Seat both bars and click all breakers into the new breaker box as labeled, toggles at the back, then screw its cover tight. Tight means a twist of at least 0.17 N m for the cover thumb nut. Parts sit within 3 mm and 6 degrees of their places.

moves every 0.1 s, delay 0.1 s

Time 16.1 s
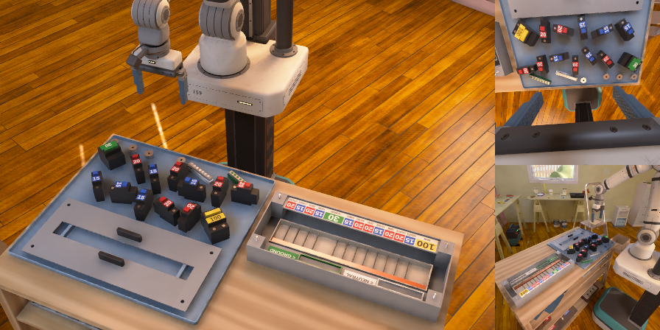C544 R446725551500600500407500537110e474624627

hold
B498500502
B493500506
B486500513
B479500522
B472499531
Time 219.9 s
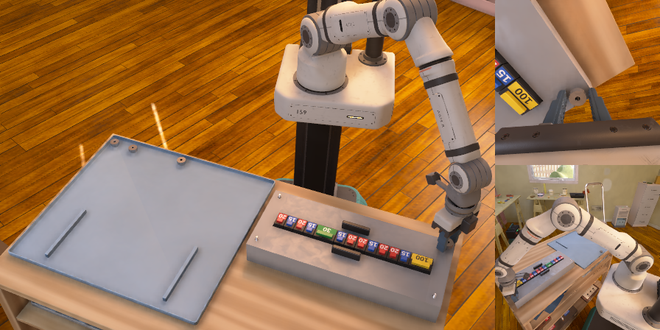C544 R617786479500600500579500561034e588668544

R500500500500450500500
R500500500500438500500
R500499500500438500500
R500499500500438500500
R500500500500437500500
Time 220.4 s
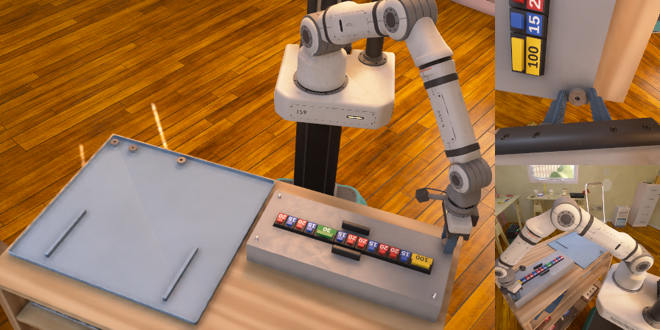C544 R617785479500600500502500600034e588668544

R500500500500437500500
R500500501500437500500
R500499501500438500500
R500500500501438500500
R500500500501437500500
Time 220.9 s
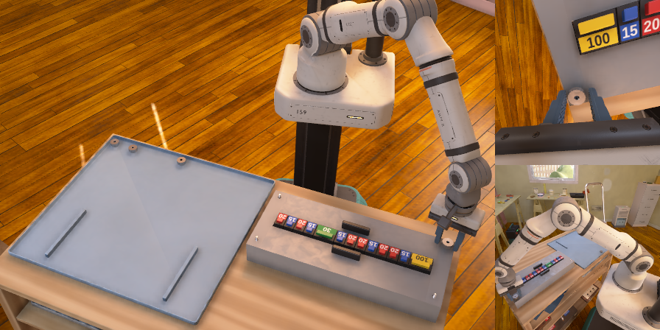C544 R617785479500600500411500546034e588668544

R500500500500437500500
R500499500500437500500
R500499500500437500500
R500500500500437500500
R500500500500438500500
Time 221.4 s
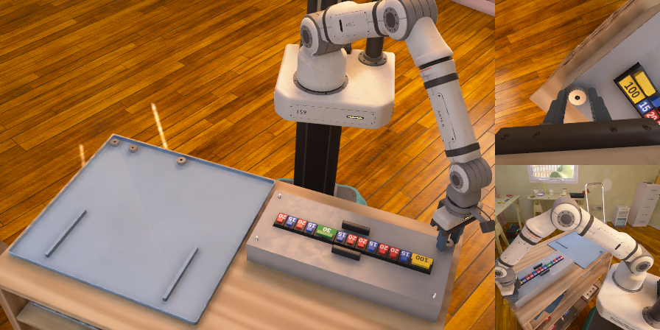C544 R617785479500600500420500440034e588668544

R500500500500438500500
R500500500500437500500
R500500500500437500500
R500499501500437500500
R500499501500438500500
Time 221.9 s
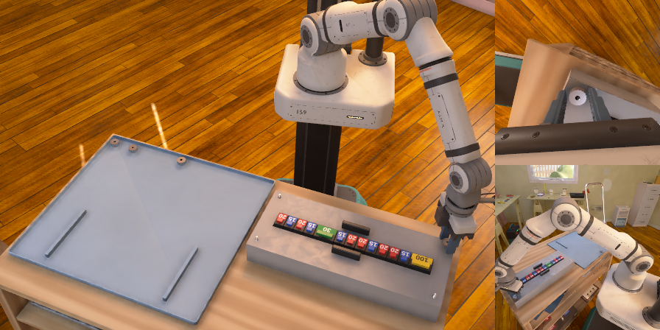C544 R617786479500600500530500405034e588668544

R500500500500441500466
R500500500500460500500
R500500500500482500500
R500499500500497500500
R499500501500506500500
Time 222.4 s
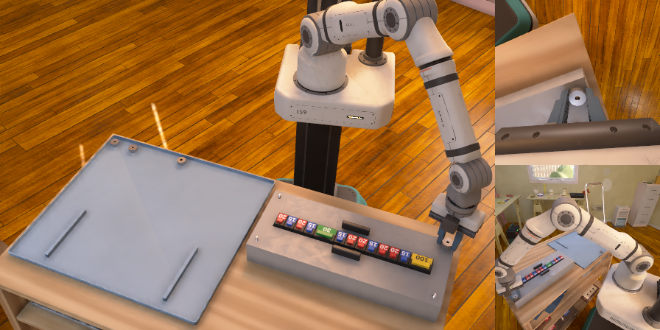C544 R618786479500600500578500437025e588668544

R499500501500528500500
R499500501500549500500
R499500501500561500500
R499500501500563500500
R499500501500564500500
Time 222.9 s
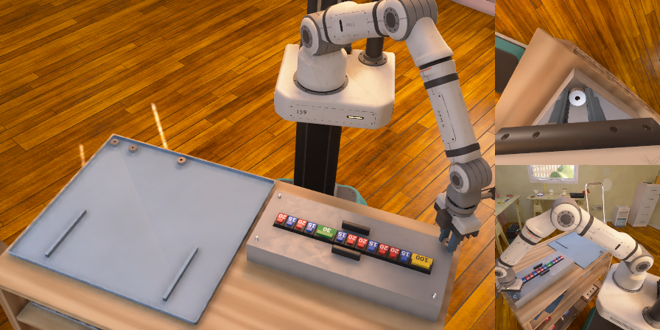C544 R618786479500600500509500400024e588668544

R499500501500564500500
R499500501500564500500
R499499501500564500500
R499499501500564500500
R499499501500563500500
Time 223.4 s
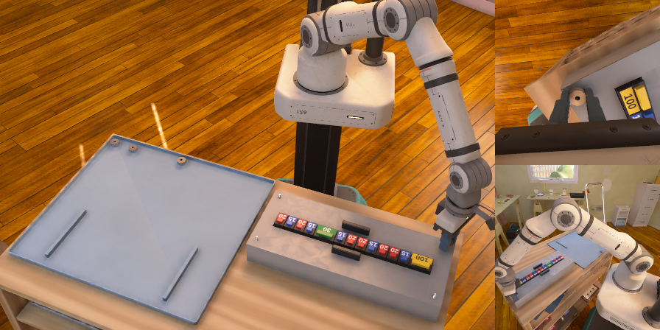C544 R618786479500600500421500439024e588668544

R499499501500563500500
R499499501500564500500
R499499501500564500500
R500499501500564500500
R500499501500564500500
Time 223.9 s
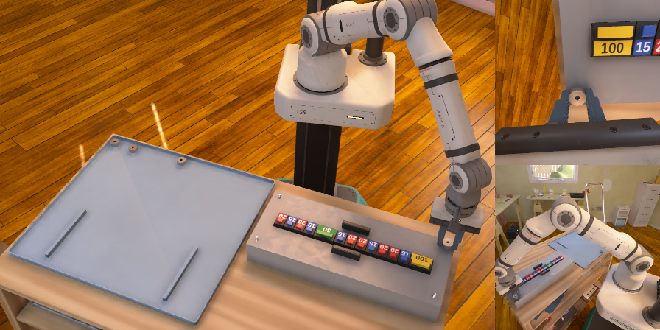C544 R618786479500600500411500545024e588668544

R500499501500564500500
R500499501500563500500
R500499501500563500500
R500499501500563500500
R500499501500559500510
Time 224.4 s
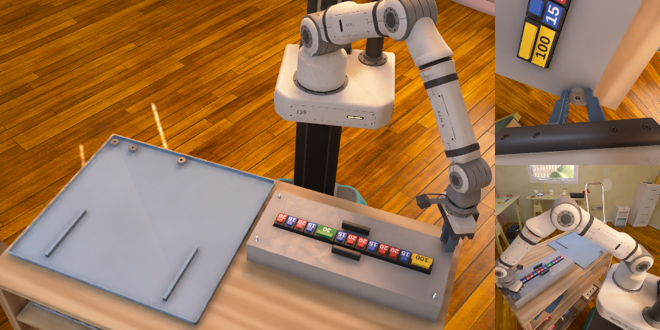C544 R618786479500600500502500600024e588668544

R500499501500540500500
R500499501500519500500
hold
hold
hold
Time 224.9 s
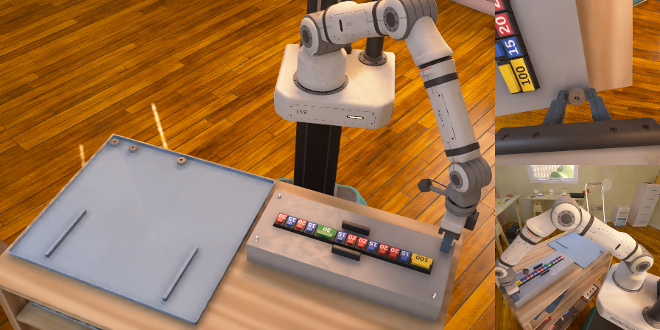C544 R618785479500600500549500587034e588668544

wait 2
R500500500500475500500
R500500500500450500500
R500500500500438500500
R500499500500438500500
R500499500500437500500
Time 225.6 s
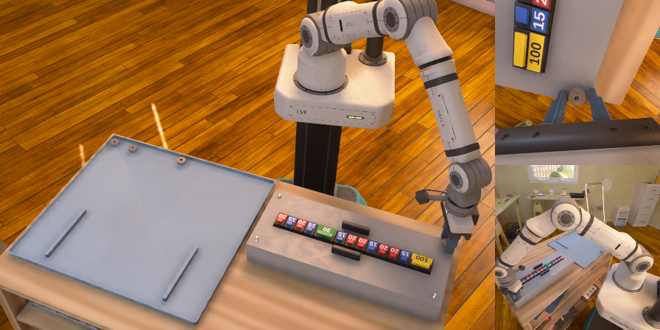C544 R618786479500600500495500600034e588668544

R500500500500437500500
R499500500500437500500
R499500500500437500500
R500499500500437500500
R500500500500438500500
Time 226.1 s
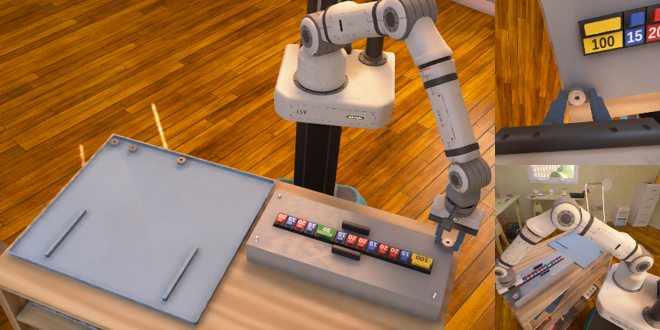C544 R617785479500600500404500528034e588668544

R500500500500438500500
R500500500500437500500
R500499500500437501500
R500500500500437501500
R500500501500437500500
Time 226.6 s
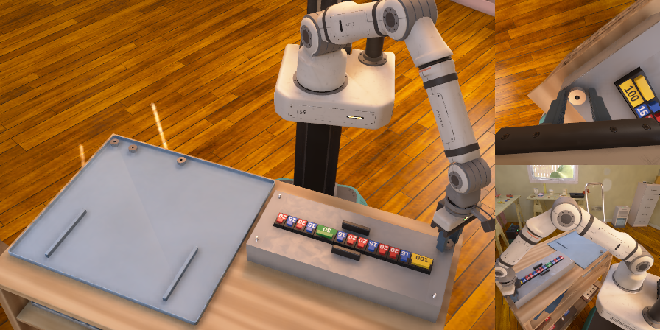C544 R617785479500600500425500434034e588668544

R500500501500437500500
R500499500500437500500
R500500500500437500500
R500500500500438500500
R500500500500441500466
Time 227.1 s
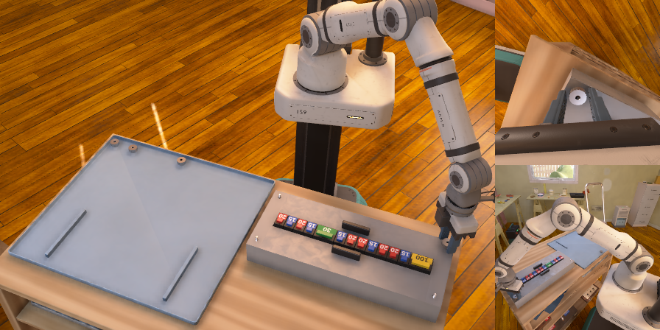C544 R617786479500600500538500407034e588668544

R500499500500460500500
R500500500500481500500
hold
hold
hold
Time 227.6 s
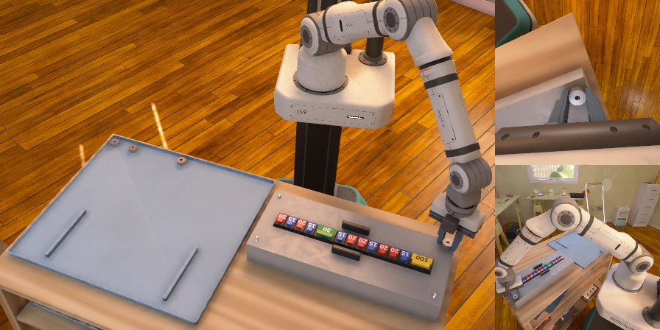C544 R618786479500600500576500435024e588668544

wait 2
R500500501500502500500
R500500501500507500500
R500500501500526500500
R500500501500545500500
R500500501500556500500
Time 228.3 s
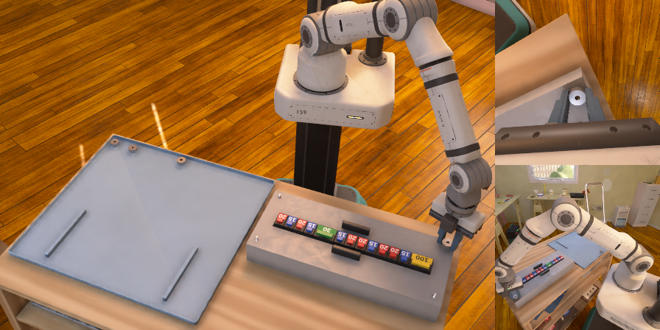C544 R618786479500600500566500424024e588668544

R500499501500558500500
R500499501500558500500
R500499501500558500500
R500499501500558500500
R500499501500558500500
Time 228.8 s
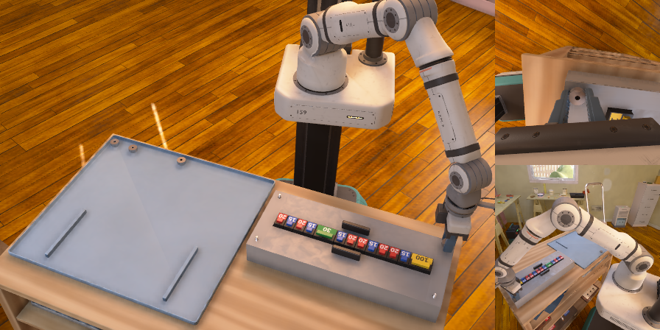C544 R618786479500600500471500404024e588668544

R500499501500558500500
R500499501500558500500
R500499501500558500500
R500499501500558500500
R500499501500558500500
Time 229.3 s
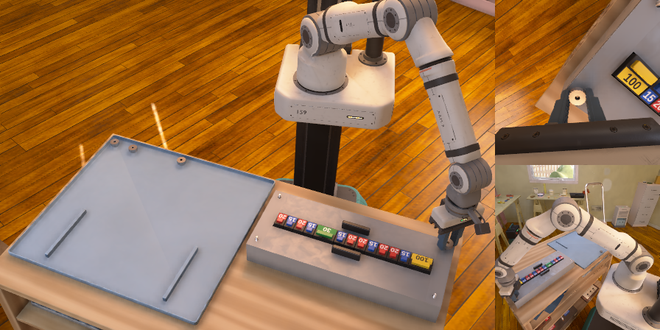C544 R618786479500600500403500475024e588668544

R499499501500558500500
R499499501500558500500
R499499501500558500500
R499499501500558500500
R499499501500558500500
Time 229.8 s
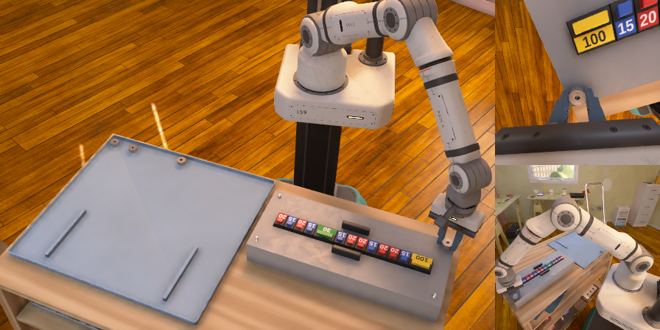C544 R618786479500600500428500569024e588668544

R499499501500558500500
R499499501500557500500
R499499501500547500500
R499499501500536500500
R499499501500525500500
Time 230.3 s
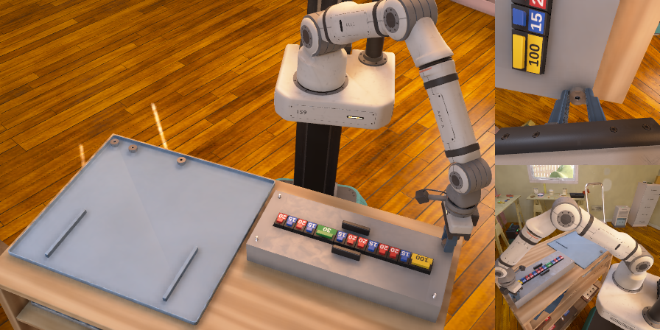C544 R618786479500600500516500599024e588668544

R499499501500518500500
R499499501500512500500
R500499501500509500500
hold
hold
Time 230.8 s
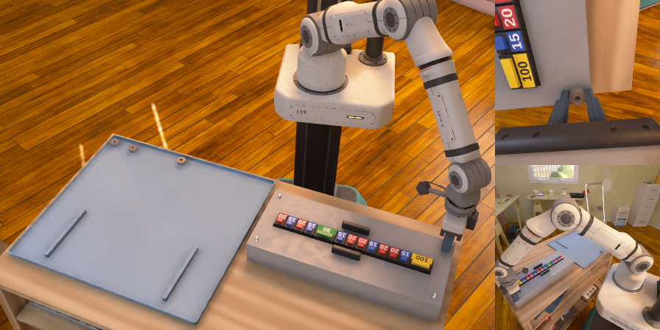C544 R617786479500600500542500591025e588668544

R500499500500502500514
hold
hold
hold
hold
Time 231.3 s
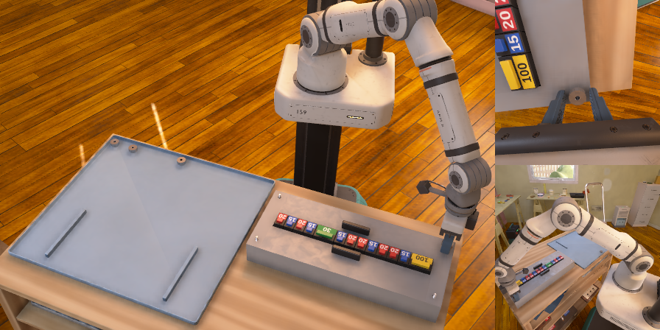C544 R617786479500600500544500590038e588668544

hold
R500498501
R497492502
R493486504500499500500
R479483512500496500500
R464485520500493500500
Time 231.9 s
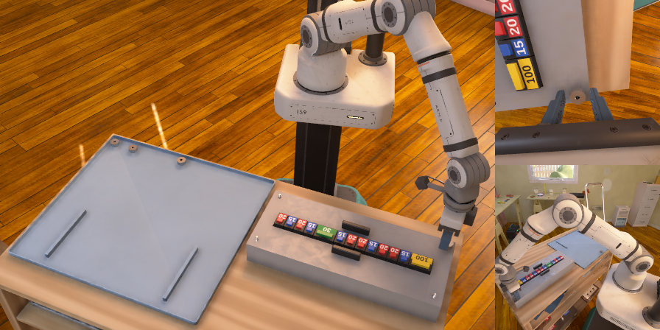C544 R615782480500600500543500590038e587666545

R452491527500488500500
R447498530501483500500
R445502532501480501500
R443502532500479501500
R443502532500478500500
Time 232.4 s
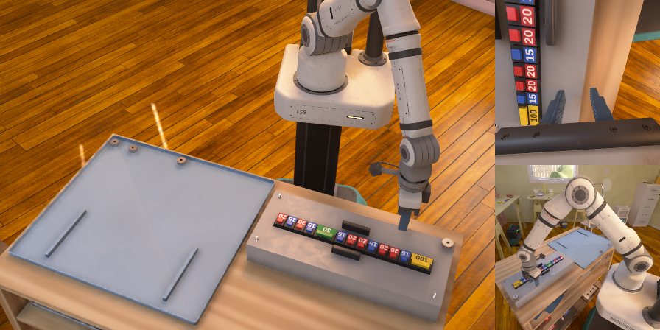C544 R590780494500600500518500598038e574652552

R444502532500478500500
R444503532501478500500
R444502532500478501500
R444502532500479501500
R444502532500479501500
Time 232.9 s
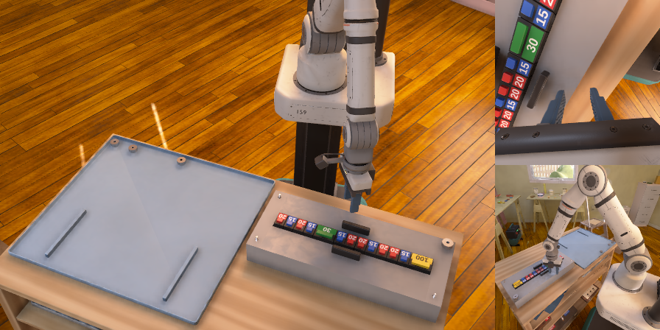C544 R560781511501600499479501598038e559644558

R444503531501478500500
R444503531501478500500
R443503531500478501500
R443502532500478501500
R444503532500478501500
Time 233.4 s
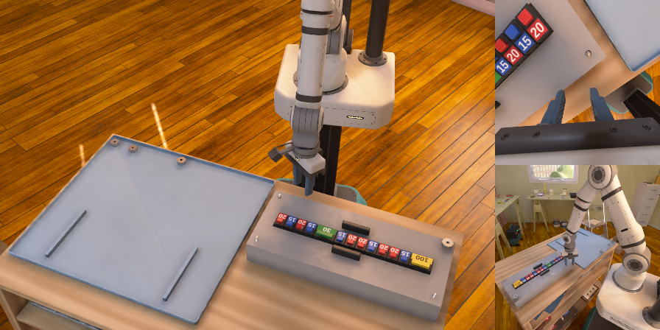C544 R531783527501600500444501583038e542640564

R444503531500478501500
R443503531500478501500
R443502531500478501500
R443503531501478500500
R443503531501478500500
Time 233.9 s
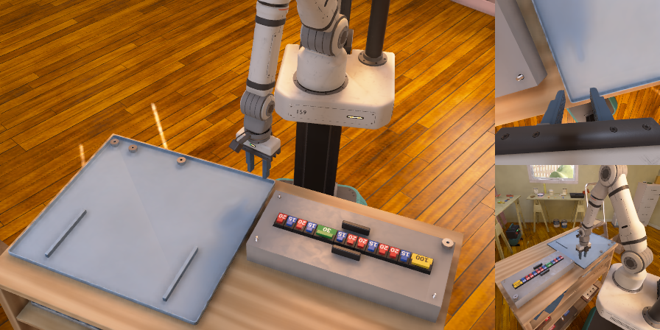C544 R502784543501600499416501555038e523640572

R442503531500479501500
R442503531500479501500
R442503531500481501500
R443504531501484501500
R444504531501488501500
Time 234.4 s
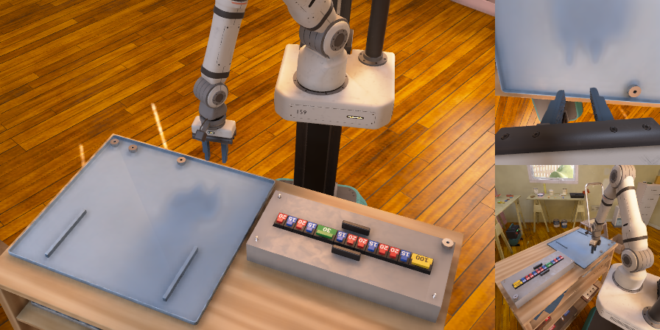C544 R473786559501600499402501522038e505643582

R446505529500491501500
R454510524500494501500
R465514519
R479515510
R490513504
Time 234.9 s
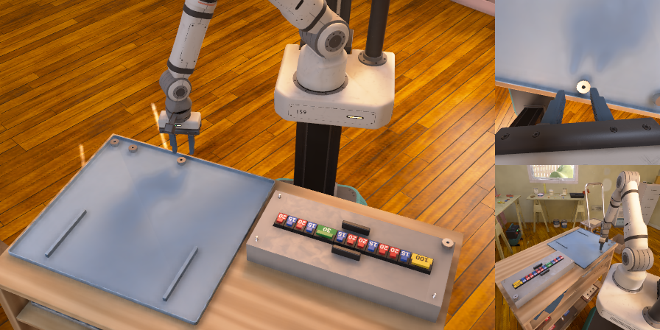C544 R450790572500600499400500510038e491650590

R497508501
R499502500500500500500
hold
hold
R500507500
R500513500
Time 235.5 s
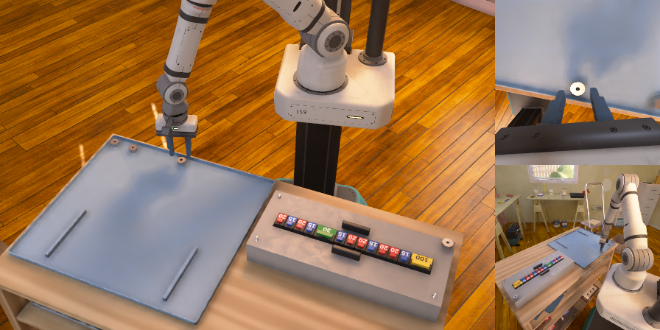C544 R449793572500600500400500510038e487653590

R500517500
R499515500
R500512501
R500507500500500500462
R501503500
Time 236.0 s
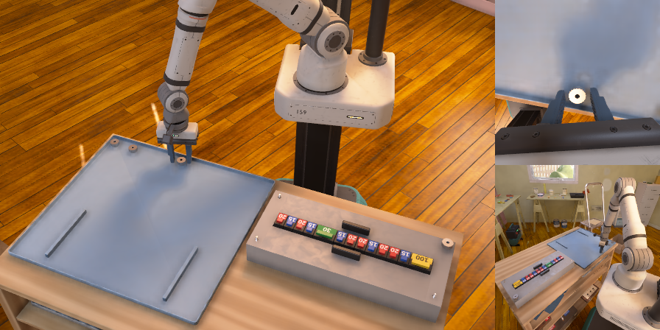C544 R448800572500600500400500510038e483658588

hold
hold
hold
hold
R500499500
R501493499500499500500
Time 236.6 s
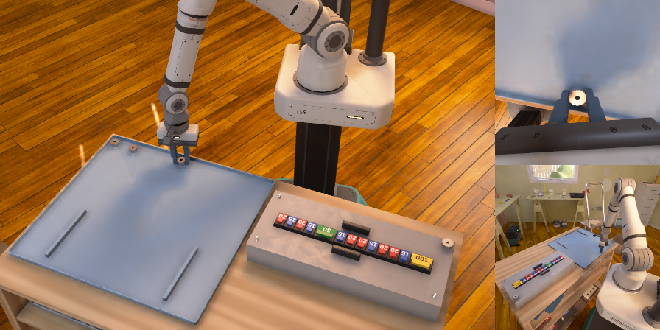C544 R449801572500600500400500510024e483658588

R505487497500497500500
R513484491500491500500
R521484484500483500500
R527486479500472500500
R531489477500464500500
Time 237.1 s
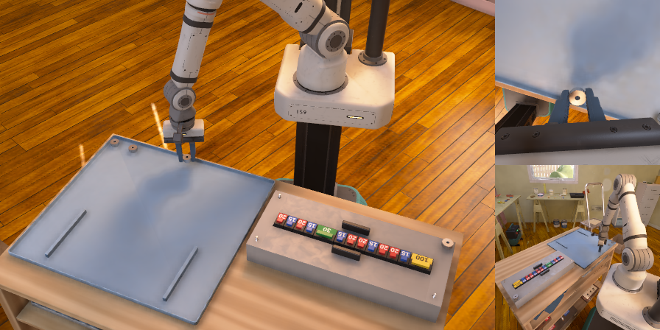C544 R455795568500600500400500492024e488653587

R532491477500460500500
R532491477500460500500
R531491477500460500500
R532491477500459499500
R532491476500459499500
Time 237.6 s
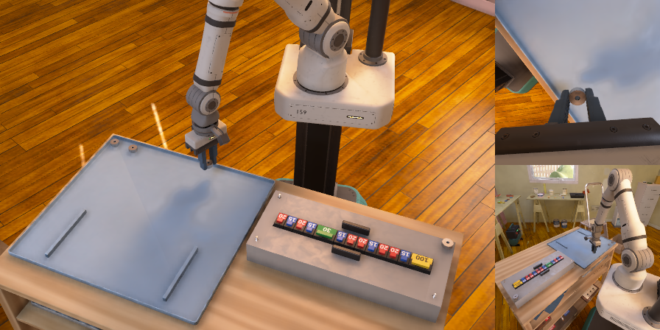C544 R473789555500600500436500424024e502646579

R532491477499459500500
R531491477499460500500
R531491477500460499500
R532491476500459499500
R532491476500459500500
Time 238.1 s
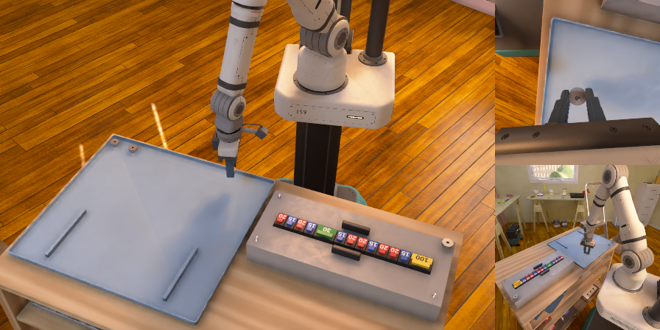C544 R490785543500600500503500400024e515643573

R532491477500459500500
R531491477500460499500
R531491477499460499500
R531491477499461500500
R531492478500468500500
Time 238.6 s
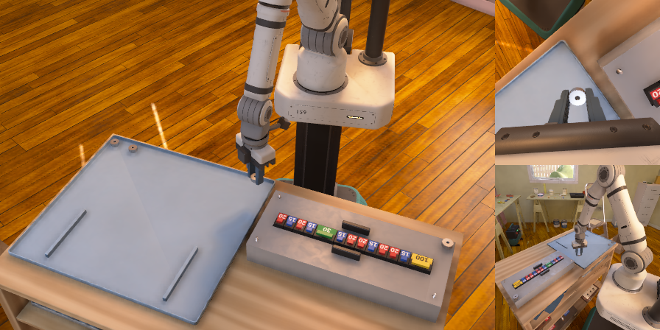C544 R505781532500600500564500423024e524641570

R529492478500476500500
R525495481500486499500
R520498486500493499500
R513503491
R506506496
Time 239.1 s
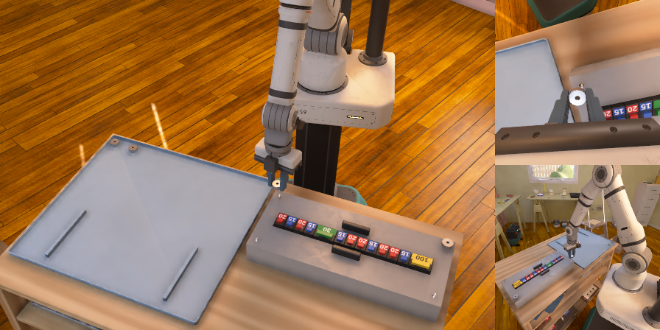C544 R518779522500600500585500447024e534640566

R502505499
R500502500499500500500
R500500500
hold
hold
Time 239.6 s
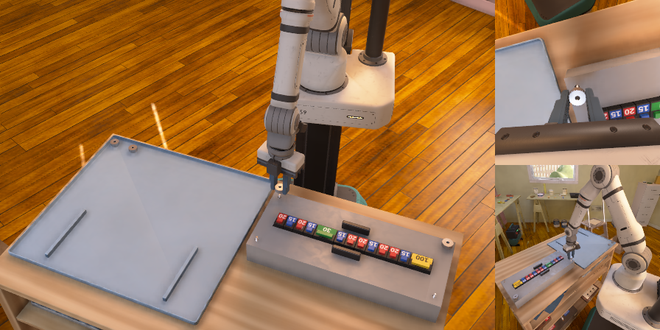C544 R519780522500600500585500447024e534641565

R500503500
R500507500
R500508500
R500508500
R500507501
R500507500
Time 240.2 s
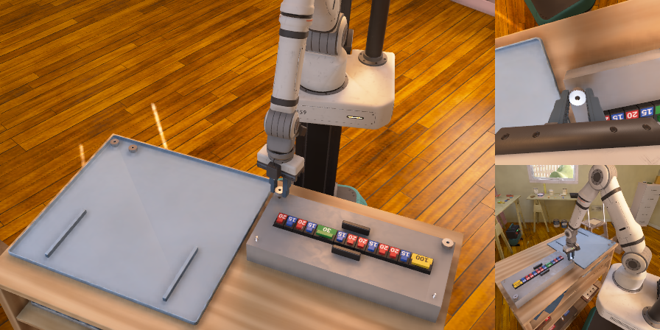C544 R519783522500600500585500447024e533643563

R500506500
R500505500500504500500
R500503500500525500500
R500503500500548500500
R500503500500560500500
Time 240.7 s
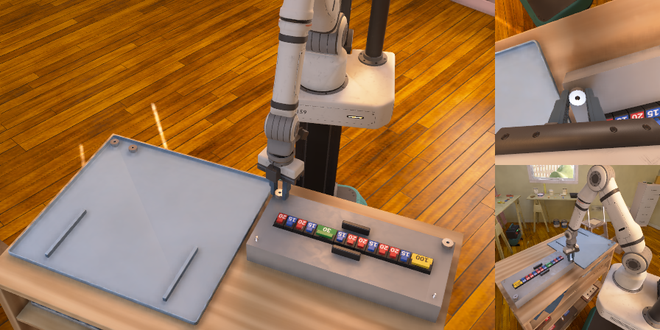C544 R519785522500600500577500436024e532644561

R500503500500563500500
R500503500500564500500
R500503500500564500500
R500502500500563500500
R500502500500563500500
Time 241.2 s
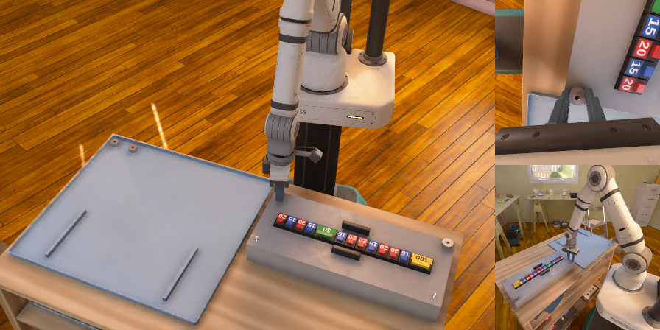C544 R519785522500600500478500402024e532644561

R500502500500564500500
R500502500500564500500
R500502500500563500500
R500502500500563500500
R500502500500564500500
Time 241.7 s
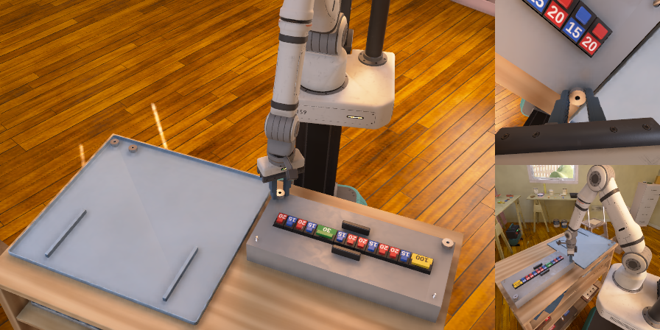C544 R519785522500600500403500477024e532644561

R500502500500564500500
R500502500500564500500
R500502500500563500500
R500502500500563500500
R500502500500564500500
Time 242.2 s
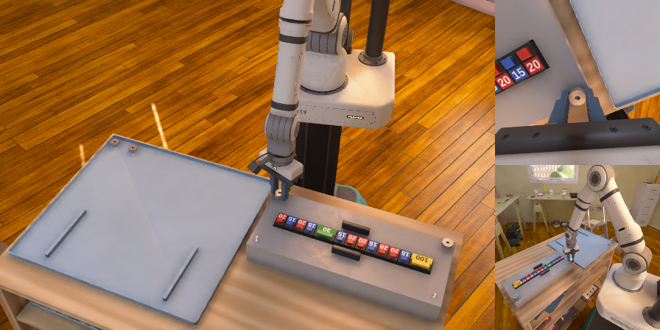C544 R518785522500600500437500578024e532644561

R500502500500564500500
R500502500500564500500
R500502500500563500500
R500502500500563500500
R500502500500564500500
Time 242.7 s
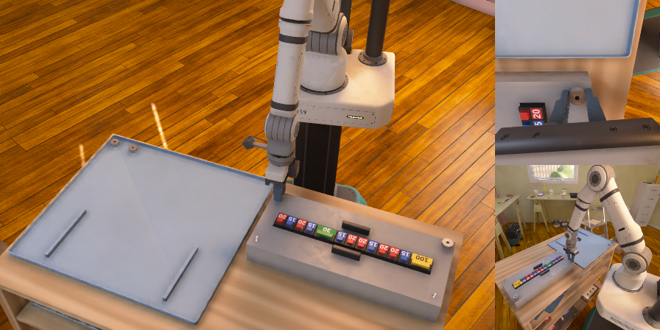C544 R518786522500600500542500591024e532644561

R500502500500564500500
R500502500500564500500
R500502500500559500500
R500502500500539500500
hold
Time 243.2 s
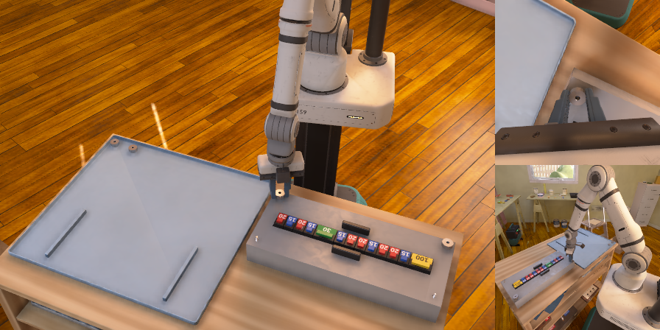C544 R518786522500600500600500503024e532644561

hold
hold
R500500500
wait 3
R500501500500498500510
R500502500500493500500
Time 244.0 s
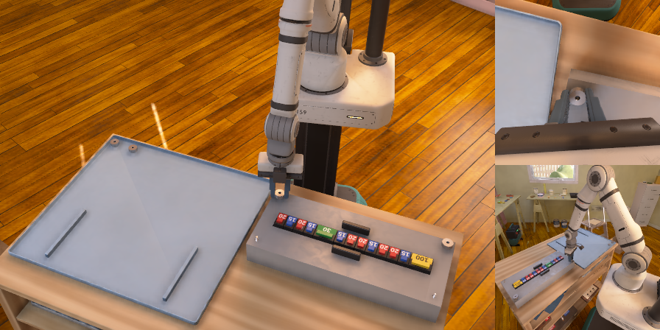C544 R519786522500600500599500490024e532644561

R500502500500473500500
R500501500500451500500
R500500500500440500500
R500500500500438500500
R500500500500437500500
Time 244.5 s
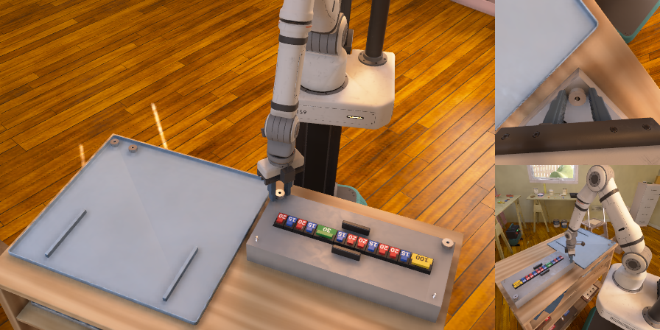C544 R519786522500600500583500556034e532645561

R500499500500437500500
R500499500500437500500
R500500500500437500500
R500500500500437499500
R500500501500437500500
